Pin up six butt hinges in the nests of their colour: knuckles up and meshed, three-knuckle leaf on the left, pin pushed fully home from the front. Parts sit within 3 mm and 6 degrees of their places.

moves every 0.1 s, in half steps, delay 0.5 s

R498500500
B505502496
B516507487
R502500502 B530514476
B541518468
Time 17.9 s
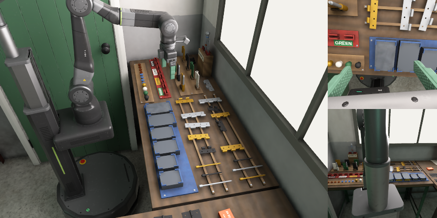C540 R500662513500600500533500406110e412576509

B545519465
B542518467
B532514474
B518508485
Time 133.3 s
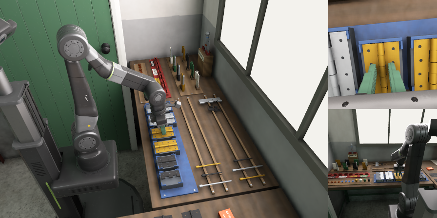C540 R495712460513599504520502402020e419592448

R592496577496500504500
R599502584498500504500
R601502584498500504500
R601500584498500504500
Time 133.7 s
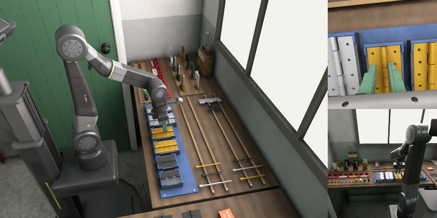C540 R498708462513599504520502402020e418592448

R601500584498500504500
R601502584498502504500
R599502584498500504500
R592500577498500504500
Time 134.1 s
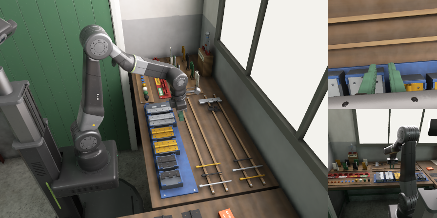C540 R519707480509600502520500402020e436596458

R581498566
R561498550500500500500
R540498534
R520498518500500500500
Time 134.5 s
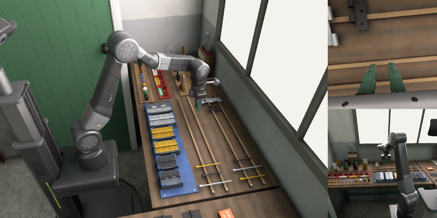C540 R541707499505600499519498402020e457607471

hold
hold
hold
R500498498
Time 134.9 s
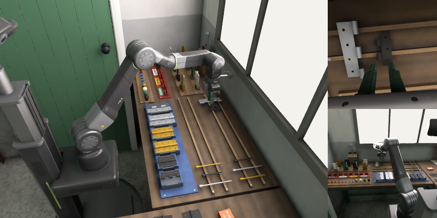C540 R558708512502600498519497402020e472622482

R502502498
R504514498502500500500
R506526495504500500500
R502534496504500502500
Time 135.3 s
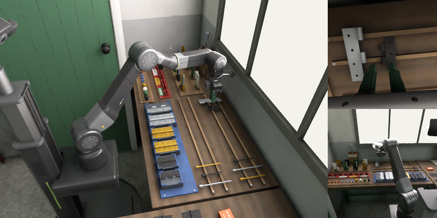C540 R559708514502600498519497402020e474625484

R496534496
R494528497
R494518497
hold
R498500498
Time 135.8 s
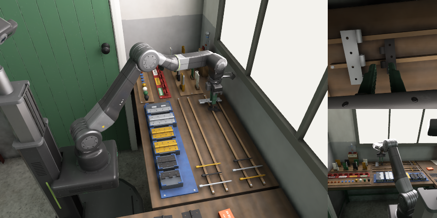C540 R560711514502600499519499402020e475626483

hold
hold
hold
hold
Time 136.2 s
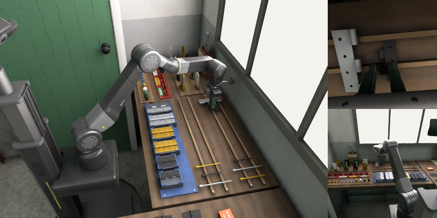C540 R560717513501600500519500402020e477627484

R498496498
R496496496
hold
hold
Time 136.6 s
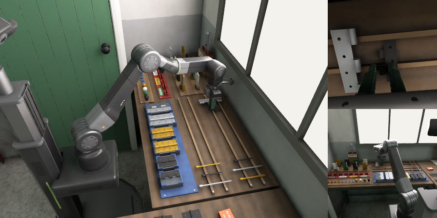C540 R560718513502600500519500402020e477627484

R500500498500500500479
hold
R498498498
hold
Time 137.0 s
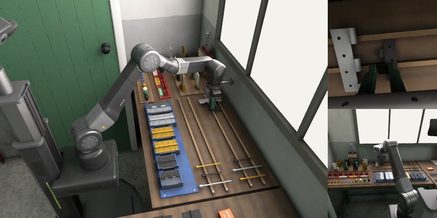C540 R559717513502600500519500402020e476627484

hold
R500488500
R500474500
R490460485502500498500
R480448464
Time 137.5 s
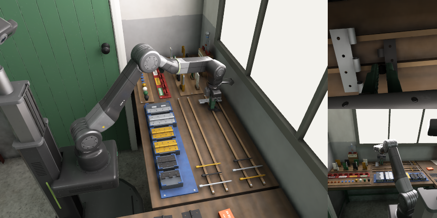C540 R559718513501600500519500402013e476627484

R467456433502500496500
R452480406501500494500
R443496391501500492500
R442500385499500492500
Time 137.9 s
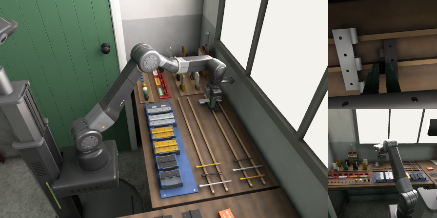C540 R559715513501600500519500402010e476626483

R442500385499500494500
R442500387501500494500
R442498387501500492500
R442498385499500492500
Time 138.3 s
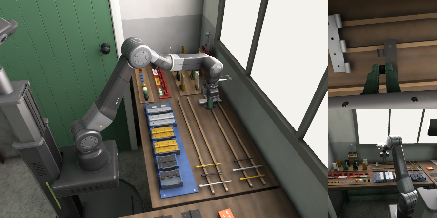C540 R553707500505600502519501402010e467615474

R440498388499500494500
R442500387501500494500
R442500387501500494500
R442500387499500492500
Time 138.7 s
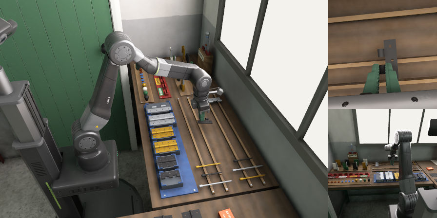C540 R540708474511599503519501402010e454604461

R440498390499500492500
R440498390501500494500
R442500387501500494500
R444500387499500492500
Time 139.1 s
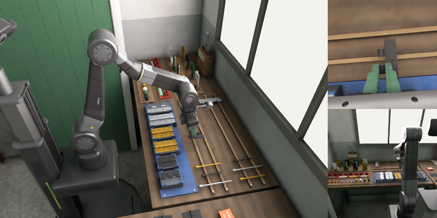C540 R529708452516599504519500402010e441597450

R449500397499500494500
R457498412500500496500
R467500435500500496500
R477500456
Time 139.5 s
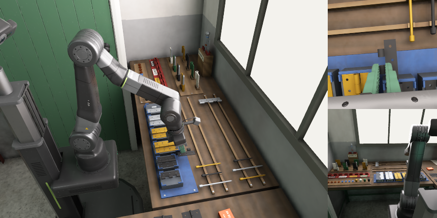C540 R514708424522597505520501402010e431594442

R488498477
R497498492
hold
hold
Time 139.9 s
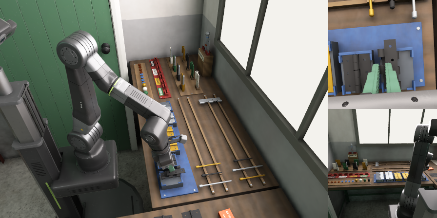C540 R503708402527596506520501402010e426593437

hold
hold
hold
R500500504
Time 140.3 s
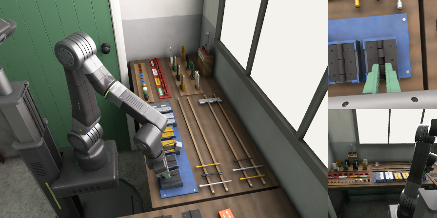C540 R500708395528596506520500402010e425594435

hold
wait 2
R498500502
R496504502500502498500
R494506503
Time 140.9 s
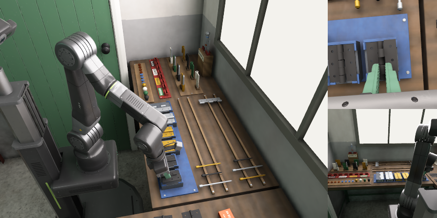C540 R500708396528596506520500402010e426594435

R496506500
R500504500
R502504502
R504504504
R506504503
hold
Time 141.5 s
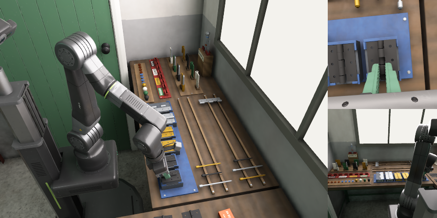C540 R500709396529596506519500402010e425594436

hold
R500500500500500500500
R498500500
R496500500498500502500
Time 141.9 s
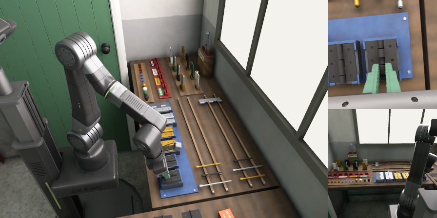C540 R500709396529596506519500402010e426594435

R494502501498500504500
R496504500499500506500
R498504500499500508500
R500504502
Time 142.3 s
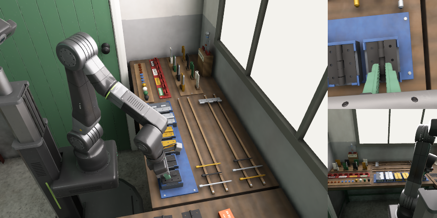C540 R500710396528596506519500402010e427594435

R504502504
R504502502500500498500
R502502500501500494500
R500504500501500492500
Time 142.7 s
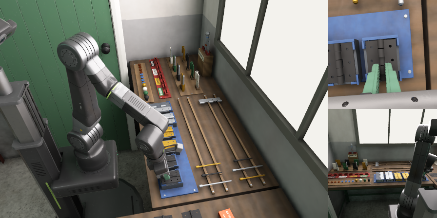C540 R499711396525597505519500402010e427594435

R500504500501500492500
hold
R500502502500500498500
hold
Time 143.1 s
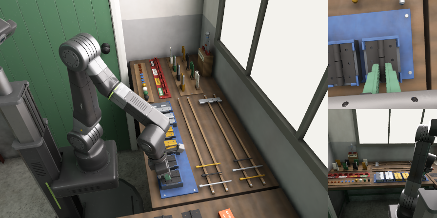C540 R500712396524597505519500402010e429594435

hold
R500500502
hold
hold
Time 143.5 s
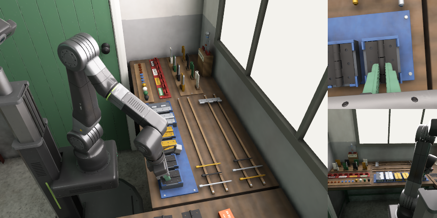C540 R500712396528596506519500402010e428594434

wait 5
R500500502500500500511
hold
hold
hold
hold
R500488502
R500474504
R511470527500500502500
R528476561500500504500
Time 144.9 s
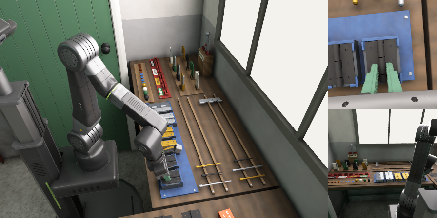C540 R500712396529596505519500402021e428594435

R542488592499500506500
R552496611499500506500
R555498621499500506500
R557500621499502506500
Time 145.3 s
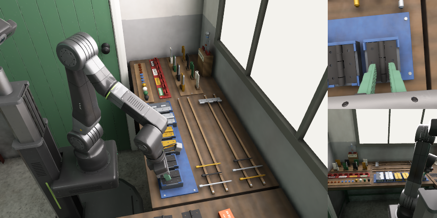C540 R500710396529596505519500402021e426594436

R557500621501502508500
R557500621501500508500
R557500621501500506500
R557500623501500506500
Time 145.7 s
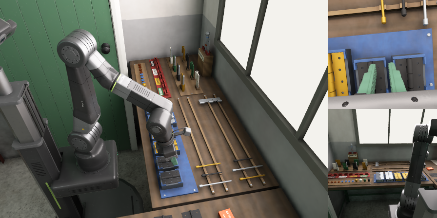C540 R507706411525597505519500402021e426593440

R555500623501500508500
R555500621499500508500
R556500619499500508500
R556500619501500506500
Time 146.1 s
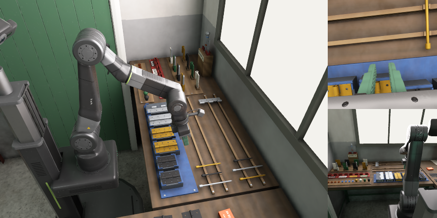C540 R521706441519598503518500402021e435595447

R556500619501502506500
R554498619501502508500
R554498619501500508500
R554498619501500506500
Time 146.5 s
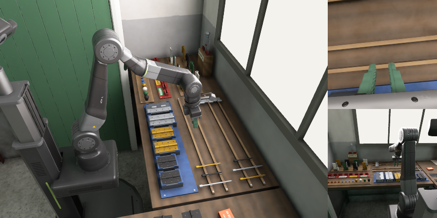C540 R532706465514599502518500402021e448600457

R549500610501500506500
R544500594501500506500
R531502565500500504500
R518508536
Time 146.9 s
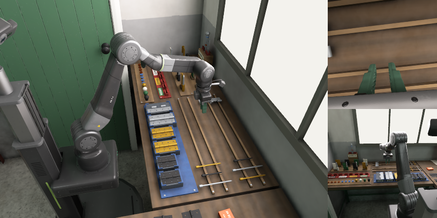C540 R547706495507600501517500401021e461610471

R508506515
hold
hold
hold
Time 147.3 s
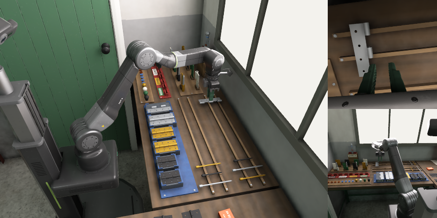C540 R558706519501600500517500401021e474625485

hold
hold
R498498496
R497498494
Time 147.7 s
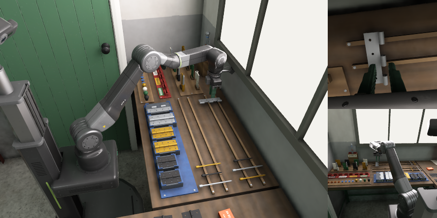C540 R560708525501600500517500401021e476630489

hold
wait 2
R498510498
R498524498
R498538498
